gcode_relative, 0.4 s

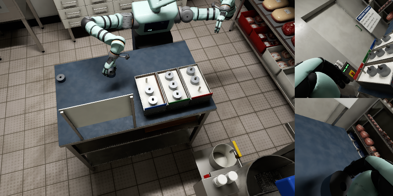R 562 -389 978, 0 1 -100, 52 -85 -1, 48, tips 12 9 105, 17 69 105, 3 69 105. L 471 310 1117, 38 -21 -90, -78 45 -44, 24, tips 12 -21 105, 18 -57 105, 4 -57 105. Base. Camera 1411 -333 2075, -49 10 -87, 20 98 0

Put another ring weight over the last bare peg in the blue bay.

T1 G91 G1 X36.5 Y68.2 Z15.0 A-0.1 B0.0 C5.9 S33.2
T2 G91 G1 X0.0 Y0.4 Z-0.1
